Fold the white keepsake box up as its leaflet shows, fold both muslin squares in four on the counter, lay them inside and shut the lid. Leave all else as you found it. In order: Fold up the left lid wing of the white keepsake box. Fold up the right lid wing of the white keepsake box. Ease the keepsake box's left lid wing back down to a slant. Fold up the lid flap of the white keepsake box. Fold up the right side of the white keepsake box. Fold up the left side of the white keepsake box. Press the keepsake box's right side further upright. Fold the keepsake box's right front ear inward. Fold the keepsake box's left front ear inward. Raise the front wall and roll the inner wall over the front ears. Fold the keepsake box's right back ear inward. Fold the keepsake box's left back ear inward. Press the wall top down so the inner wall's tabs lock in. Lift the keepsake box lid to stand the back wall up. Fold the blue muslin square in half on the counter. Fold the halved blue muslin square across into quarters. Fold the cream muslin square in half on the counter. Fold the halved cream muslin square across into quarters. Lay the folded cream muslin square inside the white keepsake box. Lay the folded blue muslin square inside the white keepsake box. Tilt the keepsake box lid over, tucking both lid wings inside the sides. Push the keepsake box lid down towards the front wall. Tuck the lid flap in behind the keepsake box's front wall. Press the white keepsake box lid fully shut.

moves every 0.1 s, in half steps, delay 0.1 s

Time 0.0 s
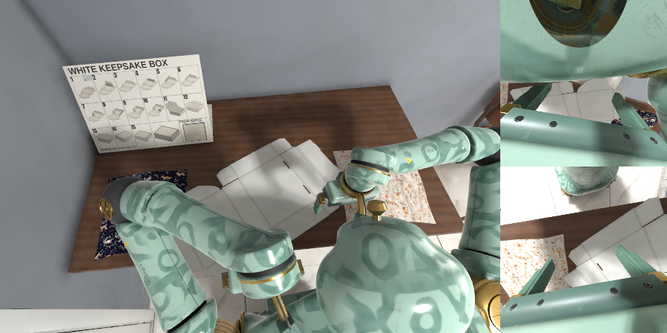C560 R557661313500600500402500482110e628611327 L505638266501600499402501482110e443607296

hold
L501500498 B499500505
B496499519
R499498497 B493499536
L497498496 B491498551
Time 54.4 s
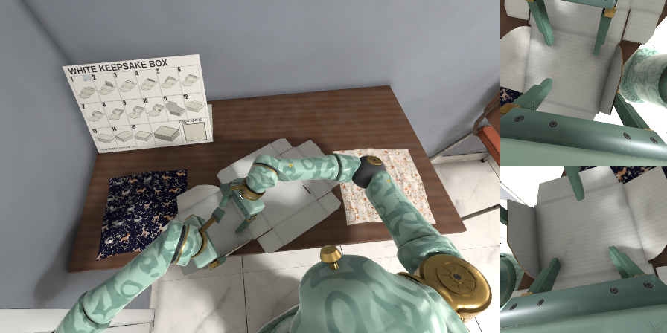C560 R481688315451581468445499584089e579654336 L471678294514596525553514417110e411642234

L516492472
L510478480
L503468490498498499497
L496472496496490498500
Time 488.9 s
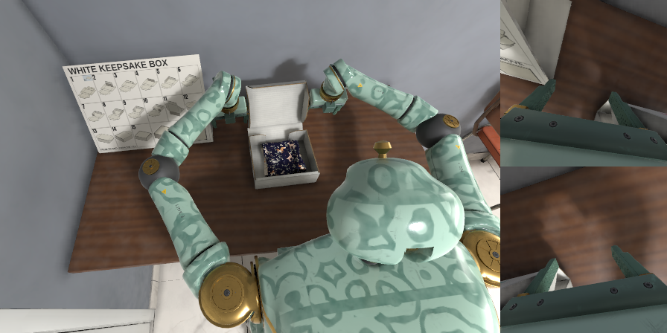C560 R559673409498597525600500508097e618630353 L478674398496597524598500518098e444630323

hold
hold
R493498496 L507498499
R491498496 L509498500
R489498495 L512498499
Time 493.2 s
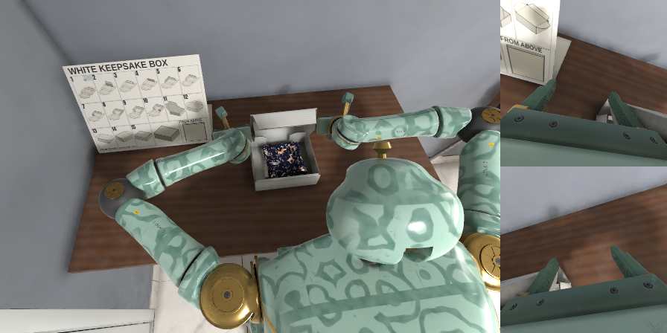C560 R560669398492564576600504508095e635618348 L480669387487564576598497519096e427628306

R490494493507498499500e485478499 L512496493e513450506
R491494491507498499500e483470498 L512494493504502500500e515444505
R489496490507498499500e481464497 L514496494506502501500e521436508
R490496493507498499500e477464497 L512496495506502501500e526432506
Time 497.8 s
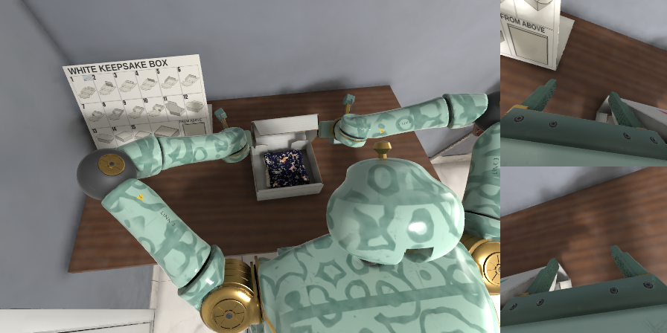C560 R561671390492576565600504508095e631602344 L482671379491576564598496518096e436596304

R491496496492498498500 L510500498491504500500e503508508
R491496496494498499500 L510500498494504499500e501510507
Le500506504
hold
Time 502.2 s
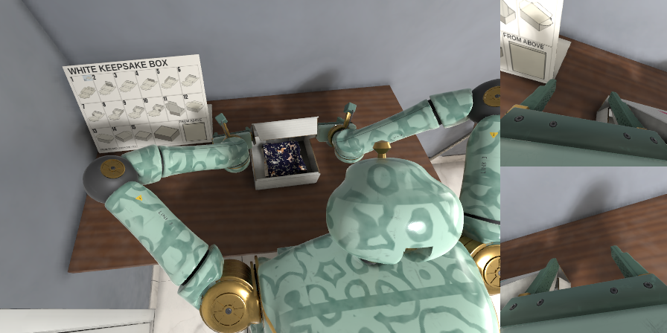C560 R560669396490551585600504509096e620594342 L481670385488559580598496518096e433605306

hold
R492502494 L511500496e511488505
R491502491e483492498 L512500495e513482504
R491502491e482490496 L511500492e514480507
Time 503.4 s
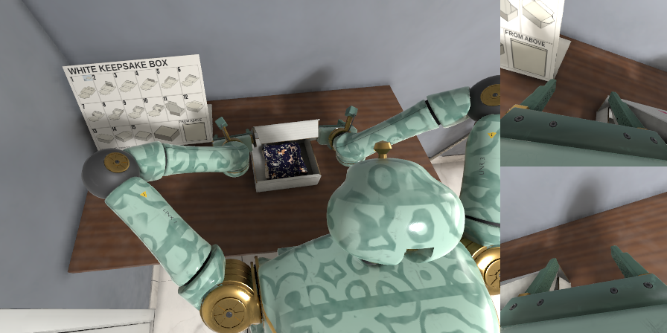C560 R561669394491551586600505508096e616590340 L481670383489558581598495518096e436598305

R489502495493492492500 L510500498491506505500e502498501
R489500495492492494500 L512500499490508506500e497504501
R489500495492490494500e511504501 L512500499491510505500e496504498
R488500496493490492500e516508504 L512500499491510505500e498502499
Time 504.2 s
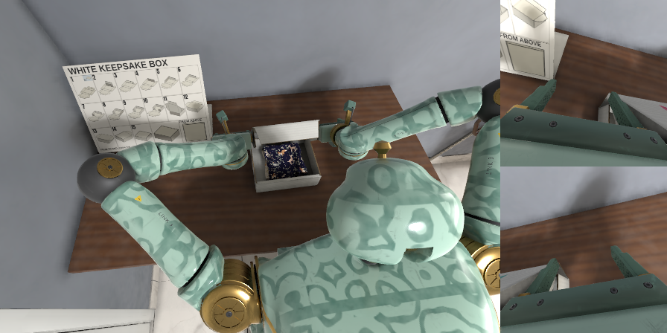C560 R560669394488560579599500515095e622591340 L481670382491567574599500511096e434599304

R490498497492492494500e506502501 L512498499491510505500e501502503
R491498496492492494500e506506501 L512498499491508505500e502502505
R488498496492492494500e505506503 L512500499491508505500e502504505
R488496496493492492500 L509498500491508505500e505504507
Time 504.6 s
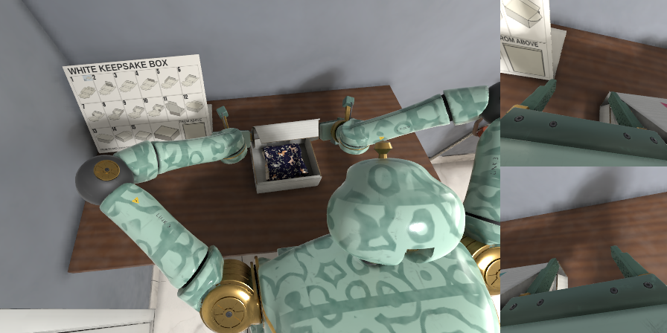C560 R561669394487565575598497519095e625591340 L481670382493571570600503507096e433600303

R488496496492492494500 L510498498491508505500e504504506
Le505502507
hold
hold
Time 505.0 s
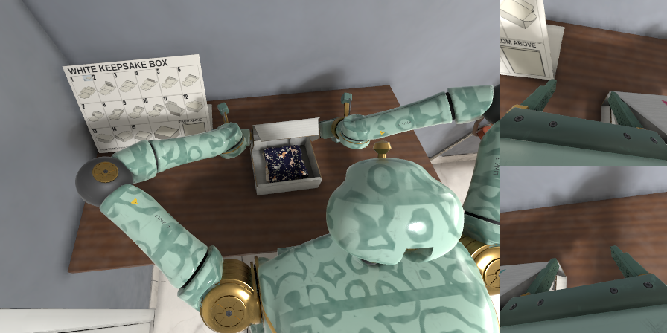C560 R560669394487569571597495523095e626592340 L481670382494575566600505503096e432601303

hold
R490498493504500502500 L511500496504500500500
R489498490507502504500 L512498493507500499500e496512503
R490496488507502504500 L512498490507498499500e492520503
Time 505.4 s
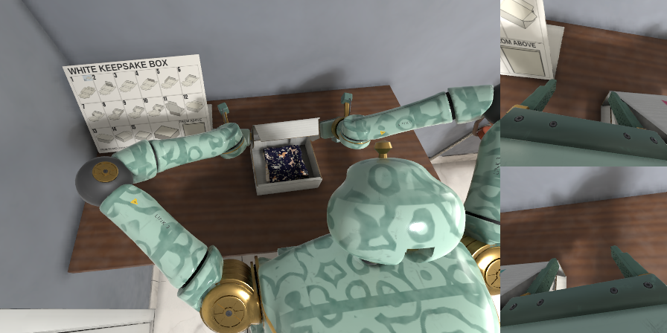C560 R560669393487568572597495523095e626592340 L481670382494575566600505503096e432602303

R490496488507502504500 L512498490507498499500
R490496488508502502500 L512498490509498500500
R491496487508504502500 L512498490509498500500
R490496488507504504500 L511498492507496499500
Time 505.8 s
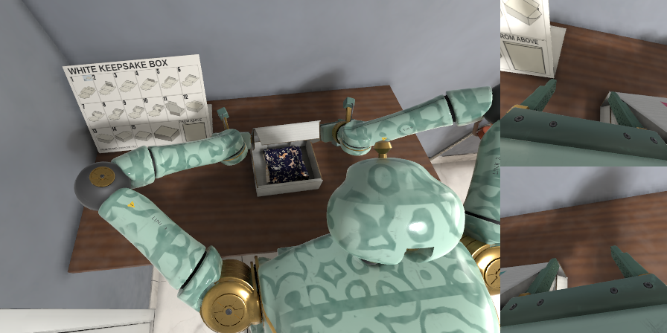C560 R561669392487565575598497520095e626592340 L482670380493571570600503506096e430605302

R489498490507504504500 L511500492508496497500
R491500491507506504500 L512500495508496497500
R489500490506506505500 L510500494505496498500
R489500490506504505500 L512500493505496498500
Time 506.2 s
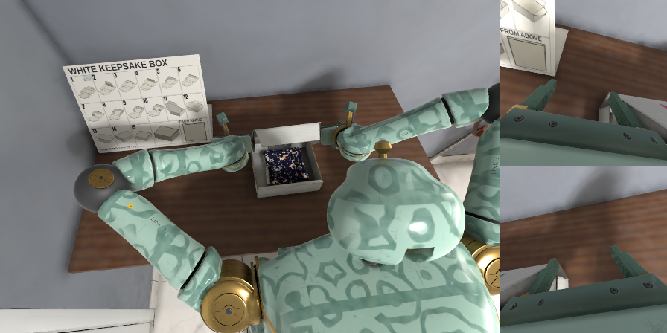C560 R561669390488562578599499515095e625592340 L482670379492568573599500510096e429606302

R489500490505504503500 L512500493505494498500
R489500490505504503500 L511500492506494496500
R489500490504504504500 L512500495506496496500
R490500488504504504500 L512500495507496499500
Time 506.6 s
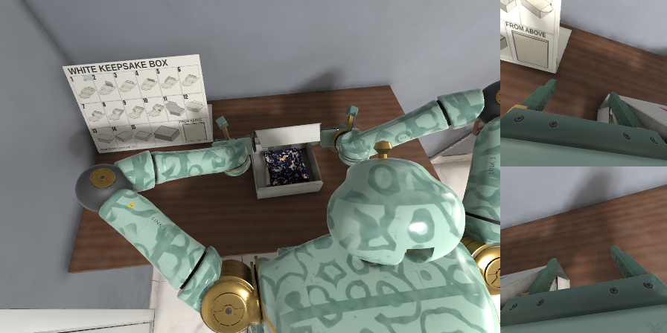C560 R561669389490559580599503511095e624593341 L482670377490566574599497515096e429607302

R491500491505504503500 L512500493507496499500
R489500490507504504500 L511502492505496498500
R489502490507504504500 L512502493505498498500e509492509
R489502490505504503500e472494502 L517504493505498498500e528466516
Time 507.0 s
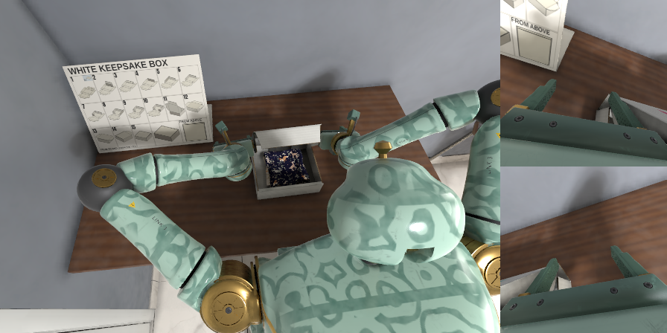C560 R561670387491556582600506506095e622593342 L482671376488563577598494520096e429608303

R491502491504504502500e468488497 L514504494504498497500e549432518
R491502491504504502500e462484497 L515504492503498499500e569412518
R489502490505502503500e459482493 L511502492502496501500e576412518
R488502492504500502500e467486495 Le556442512
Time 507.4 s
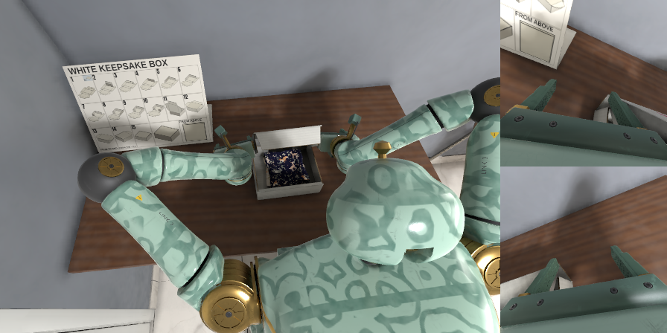C560 R562670386493554584599510501095e618592341 L483671375487561578596489524095e436597304

hold
hold
hold
hold
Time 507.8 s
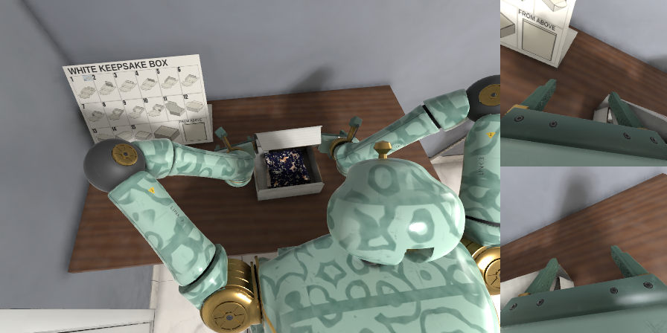C560 R562671386494553585599512499095e615590341 L483671375486560578596489525096e442590305

R488500496497494496500 L508502497497504501500
R489502495493494496500 L508502497495504502500
R489502495487494496500 L508504497490504502500e498500499
R489502495483492494500 L508502497486506502500e493506496
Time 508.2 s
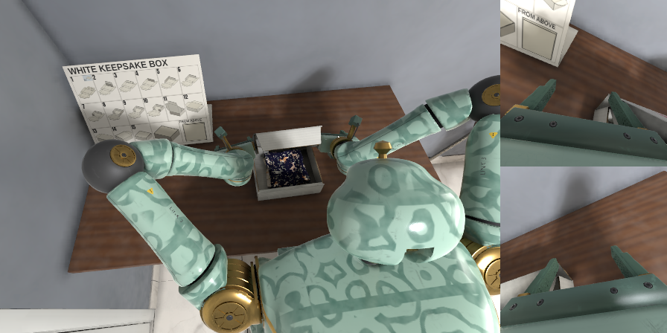C560 R562671385493556583599512500096e616590341 L483671374487562577596489525096e442590305

R489502495482492496500 L507504495482506500500
R492502494481492497500 L509502495482506500500e494500495
R492502494481492497500 L508502497484506501500e493504496
R491500496482492496500 L507502499485508499500
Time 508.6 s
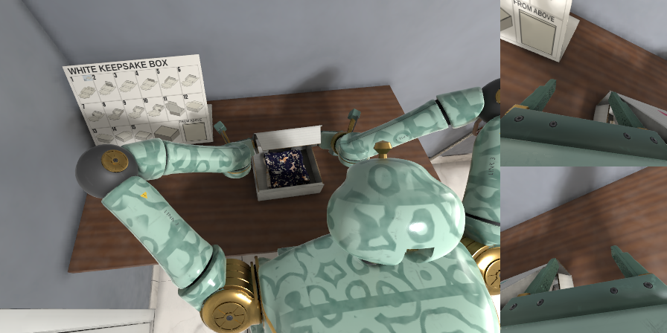C560 R562672385492566574599510502096e621590340 L483672373489571569597491524096e439591303

R491500496484494496500 L507502499485508499500e494508499
R491500496483494498500e517508502 L508500497485508499500
R492500494481492497500e521514503 L508502497485506499500e495508502
R494500495481492497500e518516504 L508500497485506499500
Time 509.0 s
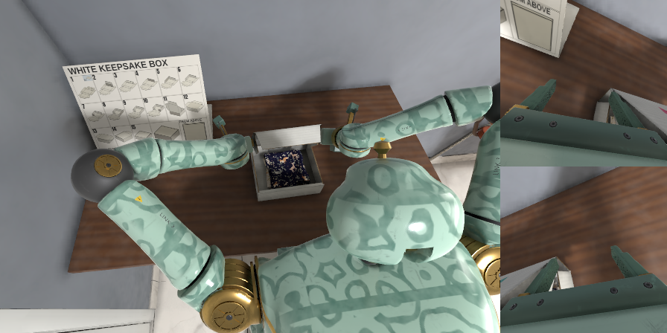C560 R561672384491576565600508504096e625591339 L483673373493579561597492522096e437593302

R492500494483494498500e511508501 L508502497485508499500e496510504
R492500494483494498500 L508500497485508499500
R492500494483494498500 L506502496485506499500e499508506
R494500495482494500500 L506502496486506497500
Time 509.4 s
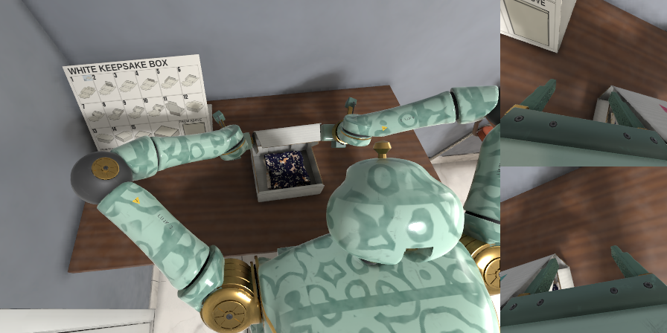C560 R561673383491583554600507506096e628593340 L483673373496585552598492519097e436594301

R494500495482494500500 L506502496484506496500e496514507
R492500494482494500500 L508502497484506496500
R492500494482494500500 L508502497486504497500e501514512
R494500495482494500500 L507502495486504497500
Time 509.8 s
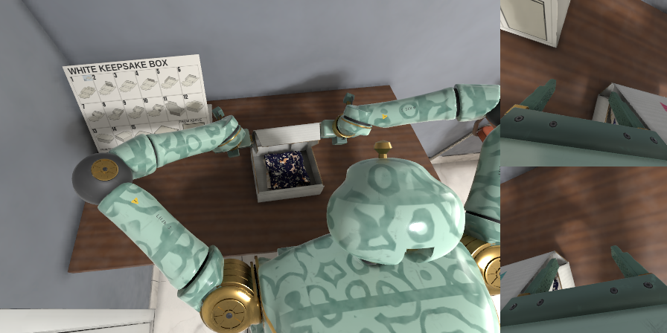C560 R561673383489590543599508508096e630594340 L483673372500591542598492518097e434597302

R494500495485496499500 L507502495487504498500e500512509
R494500495489496499500 L508500497491504500500e498512508
L508500497496504500500
R493498496497498501500 L507500499
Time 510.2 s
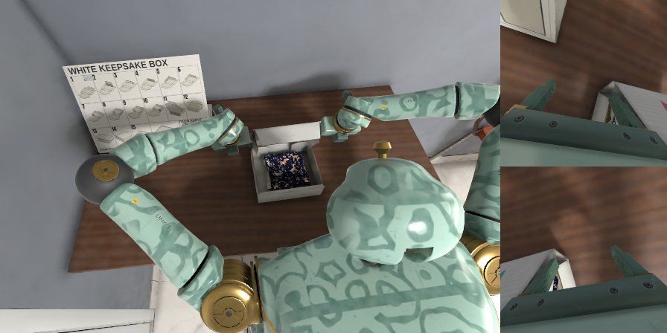C560 R561673382489594533599509509096e630595341 L484674372502594535598491517097e434600303

hold
hold
R493498496496498498500 L505502498496502500500
R494500495494498499500 L506502496491502500500e500512509
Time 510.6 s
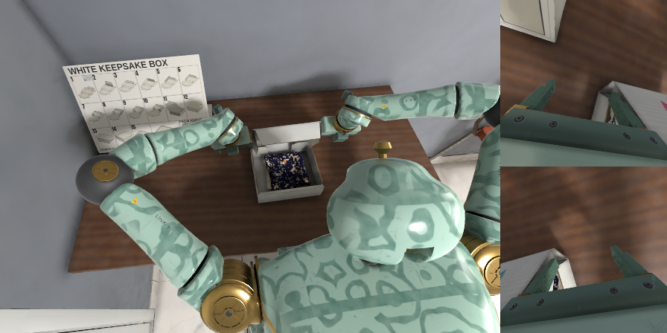C560 R561673382489594532599509509096e630596341 L484674372503594535598491517097e433600303

R494502495487498500500 L507504495487502498500
R495502493482496500500 L508506493484504496500
R493502492480496499500 L508506493481504497500
R494502490483496498500 L506504492481504497500
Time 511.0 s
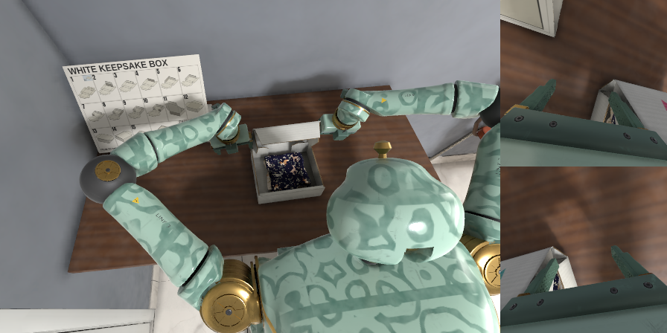C560 R561674381489597523599510509096e630597342 L484674371506597525598490517097e433602305

R494502490482496500500 L506504492481504497500
R494500490480496499500 L506504492479504497500
R495500493480496499500 L508504493479504497500
R493500492480496499500 L508502493481506497500
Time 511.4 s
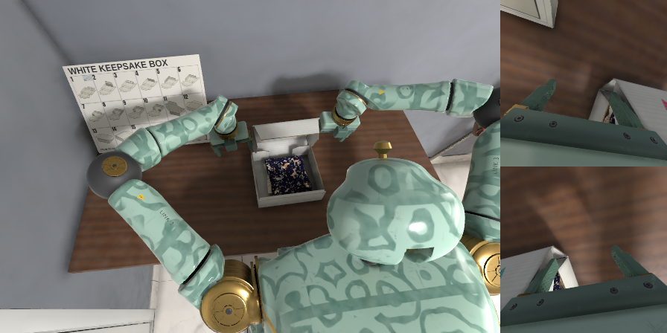C560 R561675380489599509599510509096e629599343 L484675369509599512598489517097e435603307

R494500490480496499500 L508502493481504497500
R494500490482498500500 L508502493481504497500
R494500490482498500500 L507502490479504497500
R494498490480496499500 L507502490479504497500
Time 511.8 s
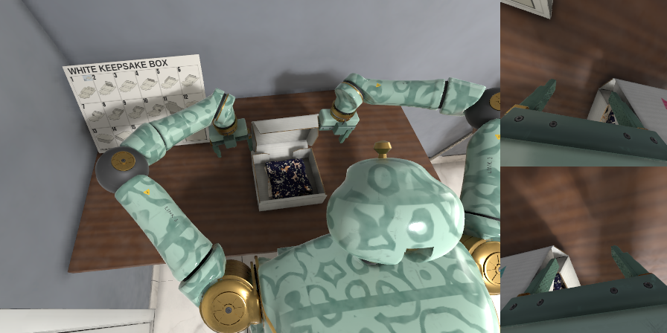C560 R561675378489599496599511509096e627602345 L484675368512599499598488517097e438604310

R494498490480496499500 L509500491481504497500
R494498490480498499500 L509500491481504497500
R494500490480498499500 L509500491479502497500
R494500490482498500500 L509502491479502497500
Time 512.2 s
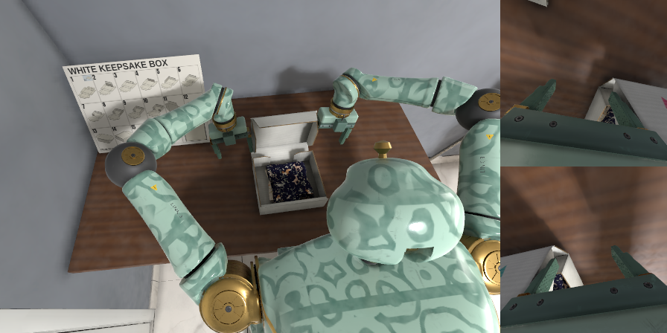C560 R561675377490598481599511509096e624604346 L485675367515598485598488517097e440605314

R494498490481498502500 L509502491482504496500
R494498490481498502500 L509500491482504496500
R494498490484498501500 L508500493484502496500
R493498492488498501500 L507500495487502498500
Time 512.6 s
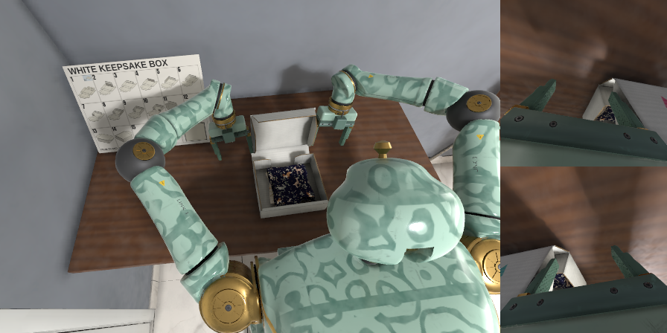C560 R561675376490594468599513508096e621607348 L485676365518594472598487518097e444606317

L507498495
R493496496497498501500
hold
hold
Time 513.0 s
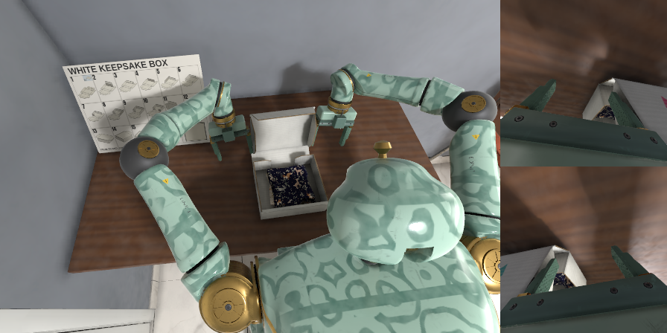C560 R561675375490593465599513507096e620608349 L485676365518593469597487518097e445607318

R495496493500502500500 L506498496500500500500
R495496491501504498500 L506498492499496502500
R498492490499508497500 L505494489496492503500
R501492489497510496500 L504492488496490503500
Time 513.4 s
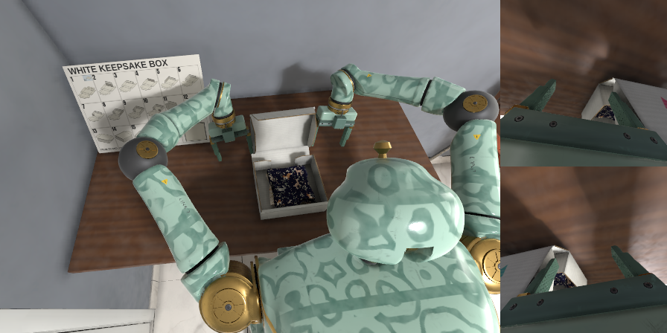C560 R562675374491593465599512505096e620607348 L485675364518593469597488521097e445607318

R502490487499510497500e508486493 L502492487498490504500
R503490486499510497500 L501492485498492504500
R503490486499508497500 L501492485498494504500
R503494486499506497500 L501494485498494504500
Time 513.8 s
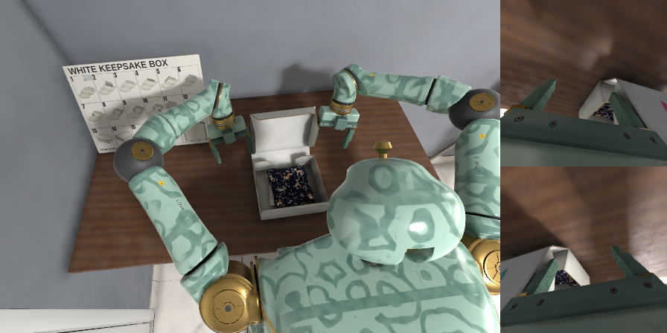C560 R562673372490593465600509497097e621605347 L485674362518593468596491528098e443606316

R503494486 L501494485
R501492485 L502494483
R501492485 L504496484
R502494483 L504496484
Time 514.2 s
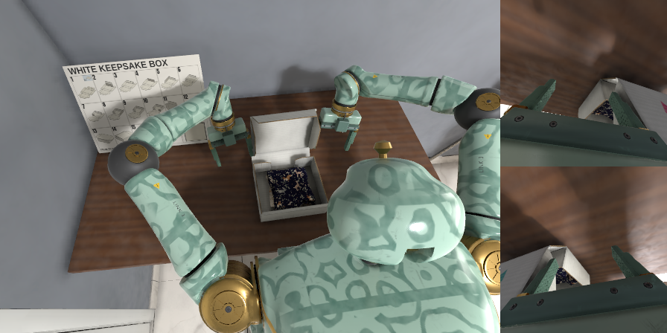C560 R563672369491593465600508495097e623604347 L485673359518593468595492530098e442605314

R502496483 L504498484
R499498484 L504498484
R499498484 L502498483
R499498484 L502498483
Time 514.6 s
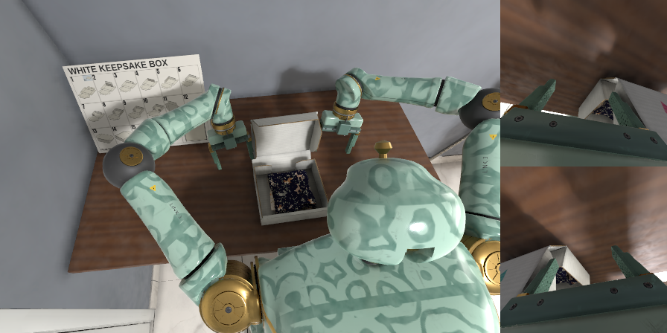C560 R563672366491593465600508495097e625603346 L486673356518593468595492530098e440604313

R501498485 L504500484
R502500483 L503502486
R501500485 L503502486
R501500485 L504502484
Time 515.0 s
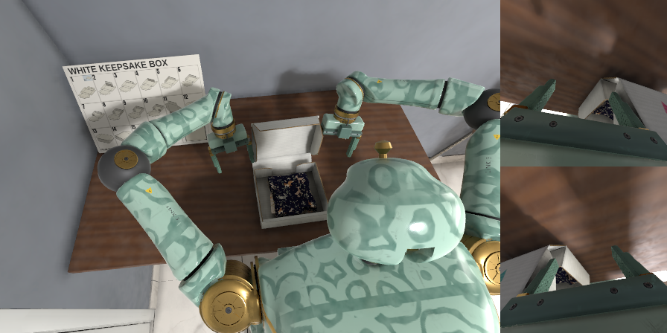C560 R564673363491593465600508495097e627603345 L486673353518593468595492530098e438604311

R501500485 L504502484
R502502483 L504502484
R501502485 L504502484
R501502485 L504502484
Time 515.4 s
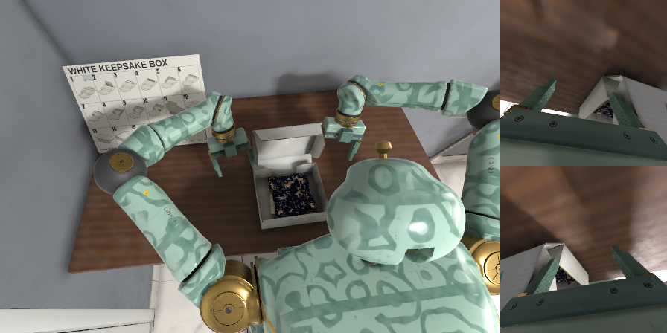C560 R564673360491593465600508495097e629603345 L486674350518593468595492530098e437604310

R500502487 L502502487
R501502489 L503502490
hold
hold
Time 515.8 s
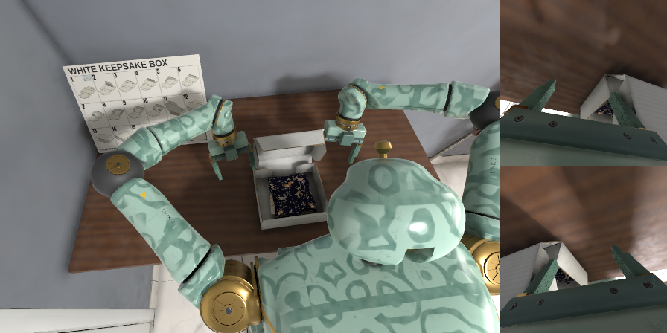C560 R564674358491593465600508495098e630603344 L487674348518593468595492530098e435604308

hold
R496498503500494500500 L503498504500506500500
R492498507503486499500 L505498509502514501500
R490498511503484499500 L507498512502516501500
R490498511503486499500 L507498512502514501500
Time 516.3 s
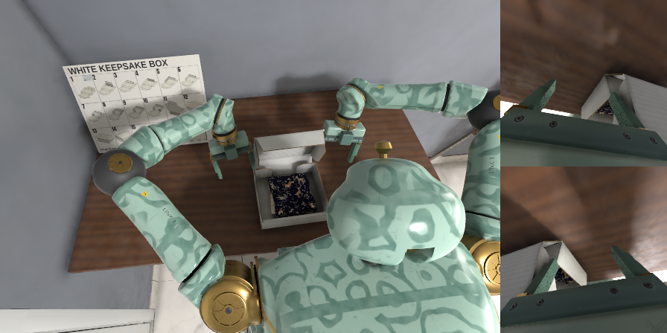C560 R564674359492593465600508500097e629603345 L487674349516593468596492526097e437604310

R489498513 L506498514
R489498517504496500500 L506498519504504500500
R488498528508498502500 L505496529509504500500
R489498537510498503500 L504496538511504501500
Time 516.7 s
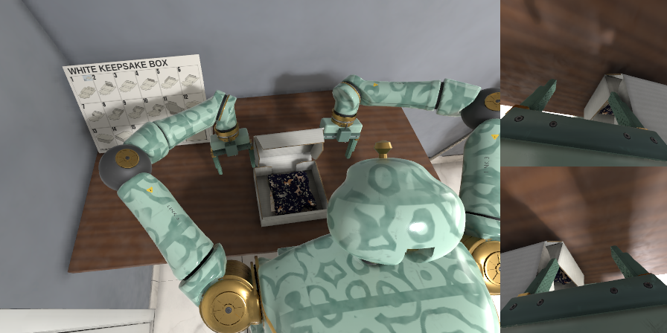C560 R563674362495594466600507505095e626603345 L487674352514594468598492521096e439604312

R488498539511498501500 L504496542511502501500
R488498539511498501500 L504498542511502501500
R487498540513498502500 L502498541511502501500
R487498540513498502500 L504498542511502501500
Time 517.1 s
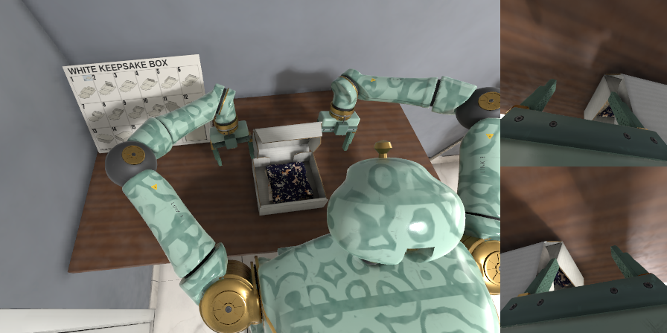C560 R562674371494596472600508506096e623603346 L485674360513596475598492520096e441604314

R488498539511498501500 L504498542510502503500
R488498539508498502500 L504498542510504503500
R487500540508498502500 L504498542511504501500
R485500539510496503500 L504500542509502500500
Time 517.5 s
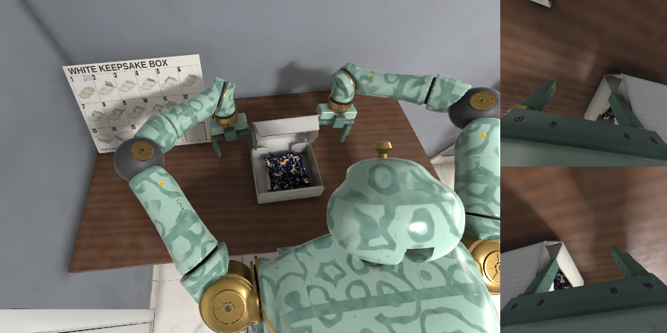C560 R561674379493597479599508506096e620604347 L484674369512598481598492519096e444605317

R486500538511496501500 L502500541509502500500
R487500536511498501500 L505498540510502503500
R488498530 L506498532508502502500
R489498522506498501500 L506498523506504501500
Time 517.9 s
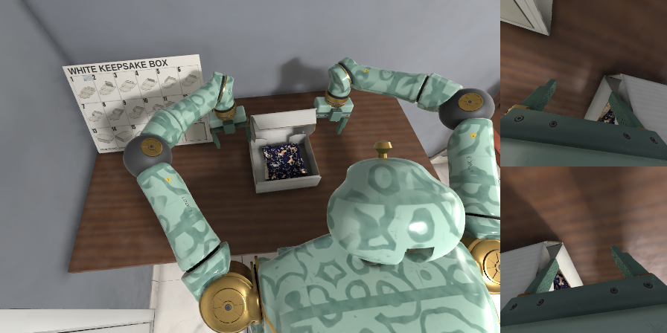C560 R560674388492599485599509507096e616606348 L483675378511599487598491519096e447607320

R489498508506498501500 L508498511506504501500
R490498497506498501500 L510498498506502501500
R492496489506498501500 L511496492506502501500e494488490
R494498486508498502500e509486495 L510496489509502500500e492486489
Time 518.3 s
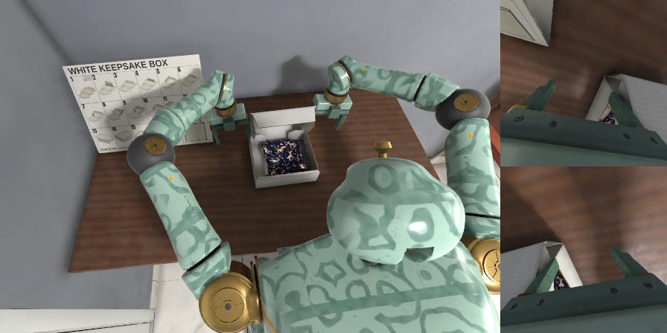C560 R560674391492599489599509507096e615606348 L483675381510599491598491518096e448607320

R494498486510498503500 L512498488509502500500
R492498485511498501500 L511496487509504500500
R494500486509496500500 L511500487508504502500
R493500488508496502500 L510500489508502502500
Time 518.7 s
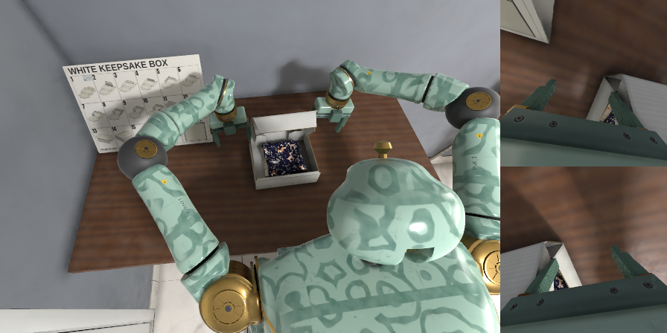C560 R560674389491599495599509508096e619604347 L483675379510599497598491518096e445605317

R493498488508498502500 L511498492508502502500
R492498489506498501500 L511496492506502501500
hold
hold
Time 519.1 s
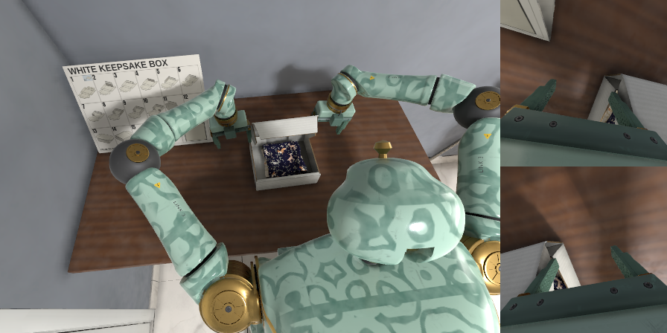C560 R560675387490600500599510508096e622602346 L483675377509600502598491517096e442604315

hold
R491498496504498500500 L509498500504504500500
R491498496508498502500 L510500498509504500500
R491500496 L510502498
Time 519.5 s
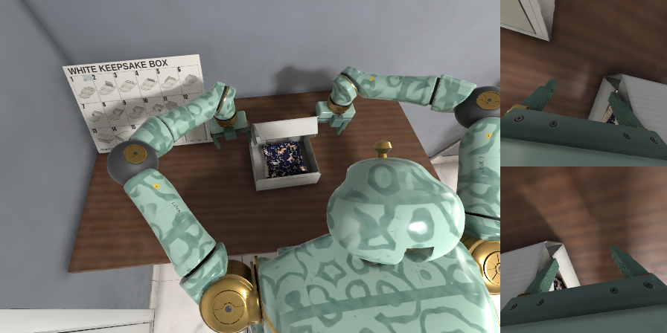C560 R560675387490599502599510509096e622602346 L483675377509599504598490517096e441604314

R493504496504498500500 L510502498504502502500
R493506496505498498500 L509504500504502502500
R493506496507496499500 L509506500505502503500
R493508496507496499500 L509506500507502504500
